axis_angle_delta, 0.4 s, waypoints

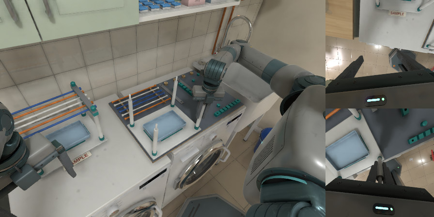R 387 -193 122, 0 0 -100, -80 -60 0, 17. L 532 435 265, 0 0 -100, 0 -100 0, 128. Base. Camera 232 421 736, 37 -61 -70, -81 -58 7

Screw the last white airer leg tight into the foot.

right position: 0.3 0.2 0.0; rotation: 0.01 -0.02 1.00 46.7; gripper: 3.2
left position: 0.0 -0.1 0.0; rotation: 0.63 -0.75 0.20 0.1
base: 0.0 0.0 0.0
